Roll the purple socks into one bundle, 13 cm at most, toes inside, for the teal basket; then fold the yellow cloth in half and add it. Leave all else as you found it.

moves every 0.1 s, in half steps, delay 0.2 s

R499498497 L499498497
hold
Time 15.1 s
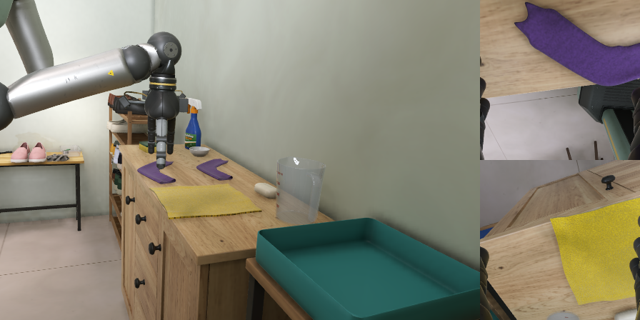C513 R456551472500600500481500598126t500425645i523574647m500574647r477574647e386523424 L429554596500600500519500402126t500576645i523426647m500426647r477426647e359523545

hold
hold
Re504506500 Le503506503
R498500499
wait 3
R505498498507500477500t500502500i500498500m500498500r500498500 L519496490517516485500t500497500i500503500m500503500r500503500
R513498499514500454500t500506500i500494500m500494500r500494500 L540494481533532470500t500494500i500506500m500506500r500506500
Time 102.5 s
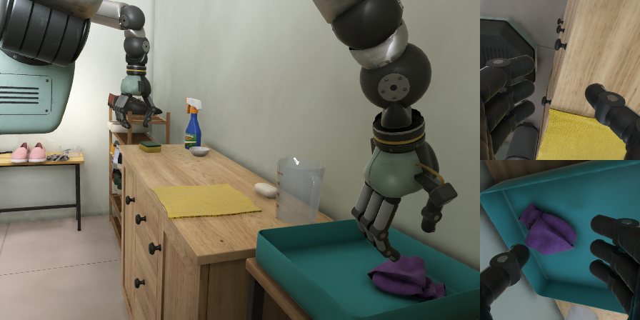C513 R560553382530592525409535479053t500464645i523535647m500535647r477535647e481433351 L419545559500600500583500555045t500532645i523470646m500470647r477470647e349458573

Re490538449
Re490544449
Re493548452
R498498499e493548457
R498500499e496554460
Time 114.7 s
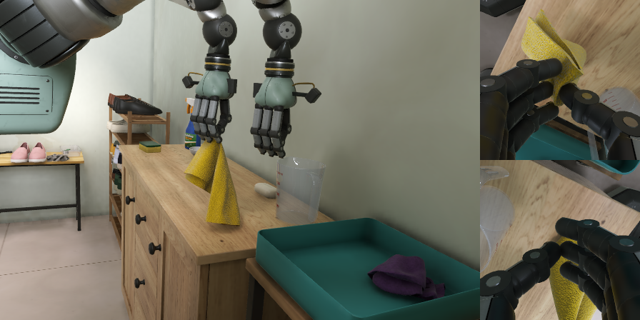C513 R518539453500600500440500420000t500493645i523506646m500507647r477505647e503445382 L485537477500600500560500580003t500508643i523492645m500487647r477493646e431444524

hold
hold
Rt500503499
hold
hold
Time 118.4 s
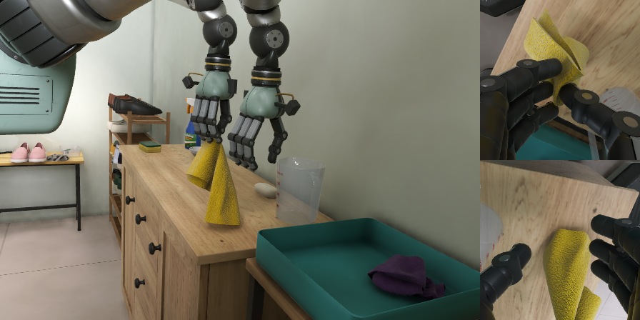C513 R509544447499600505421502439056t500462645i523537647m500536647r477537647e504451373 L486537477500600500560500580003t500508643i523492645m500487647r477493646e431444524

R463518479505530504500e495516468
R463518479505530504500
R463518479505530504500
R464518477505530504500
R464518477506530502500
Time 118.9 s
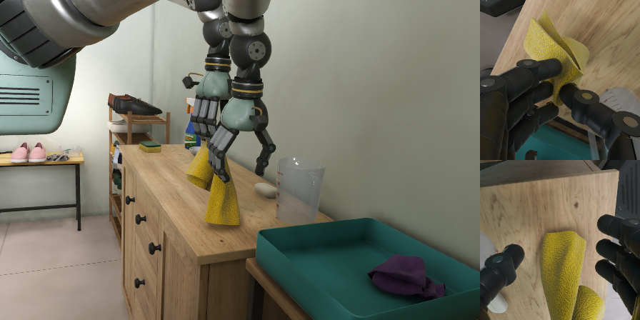C513 R500549440498600510407502465064t500458645i523540646m500540647r477540647e503456363 L486538477500600500560500580003t500508643i523492645m500487647r477493646e430445524

R468516479506528502500
R471514482504524501500
R478510489502516501500
R487506495501508503500
R493500497501504503500 L497498501
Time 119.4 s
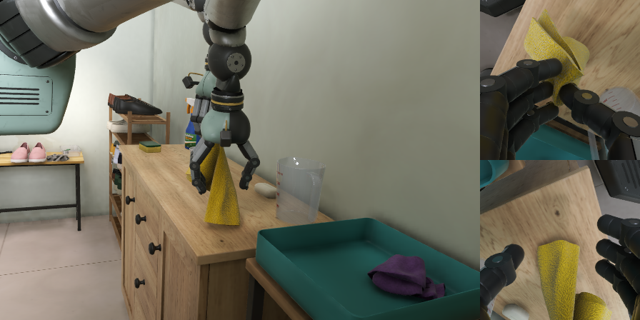C513 R491555434500599515400501492064t500458645i523540646m500540647r477540647e501463354 L486537477500600500560500580003t500508643i523492645m500487647r477493646e430445524

R496498499500502500500
hold
hold
hold
hold
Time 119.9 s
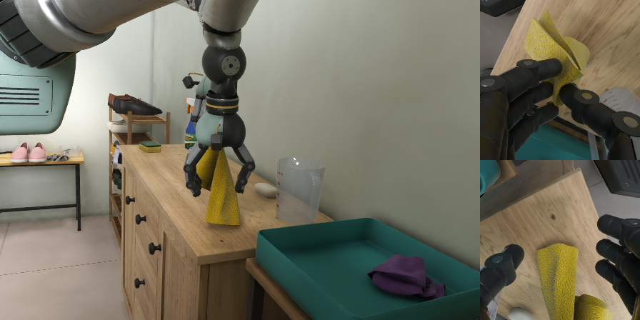C513 R490555434499599515400500495064t500458645i523540646m500540647r477540647e501463353 L486537477500600500560500580003t500508643i523492645m500487647r477493646e430445524

R497498503
hold
hold
hold
hold
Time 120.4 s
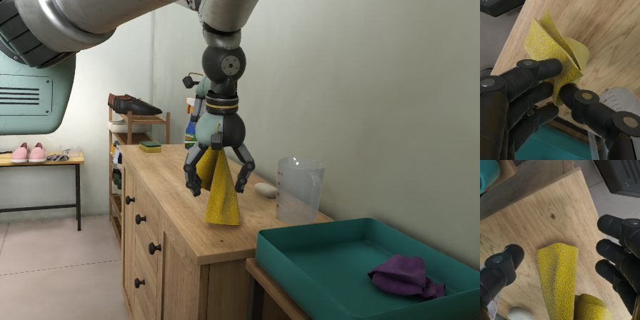C513 R490555434499599515400500495064t500458645i523540646m500540647r477540647e501463354 L486537477500600500560500580003t500508643i523492645m500487647r477493646e430445524

hold
R496500505t500503500i500496501m500496500r500497500 L495504513500508500500
R496500511498498499500t500505500i500495501m500495500r500495500 L492512527500518500500
R495500517496496499500i500495500m500495500 L491520539500526500500
R493500523496498500500t500505500i500495500m500495500r500495500e513478539 L490526548500532500500
R493500523496498500500t500502500i500499500m500499500r500499500 L490530552500534500500
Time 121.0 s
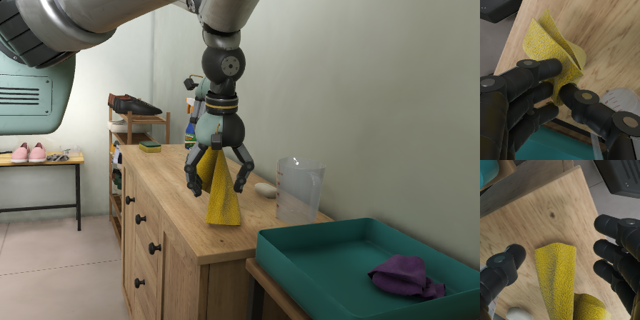C513 R490555436499599514400500493057t500461645i523536647m500536647r477537647e503462358 L485540482500600500569500572003t500508643i523492645m500487647r477493646e429445527

R495500524494496498500t500506499i500497499m500497499r500497499 L489532549501534498500
R495500524494496498500t500501500i500499500m500499500r500499500 L490534548501532498500
R492500525496496500500t500504500i500498500m500498500r500498500 L490536548500532500500
R494502528496496500500t500500501i500500501m500500501 L491538546500532500500
R494502528494496498500t500499500 L490538543500528500500
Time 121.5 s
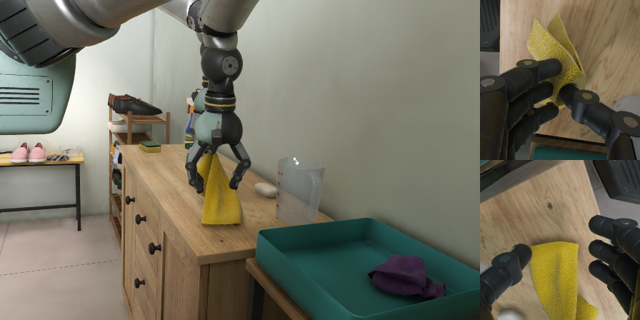C513 R489556442499600509400500490050t500465645i523533646m500533646r477534647e506457370 L483550496500600500588500547003t500508643i523492645m500487647r477493646e426448535

R494502528494498498500t500499500 L490536541501526498500
R494500526496498500500 L492534536501524498500
R494500526496496500500 L493536534500522500500e499512513
R494502528494496500500 L493536529500518500500e500512511
R492502525494496498500 L493532529501516498500
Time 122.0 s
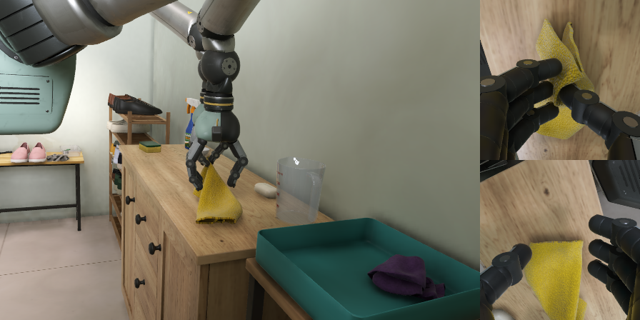C513 R488557450500600504401500487050t500465645i523533647m500533647r477533647e508454383 L481560506500600500597500524003t500508643i523492645m500487647r477493646e425451540

R494500521496496499500 L494526526501514498500
R494500515 L495518517500510500500
R497500507 L496510509500506500500
hold
R497498501
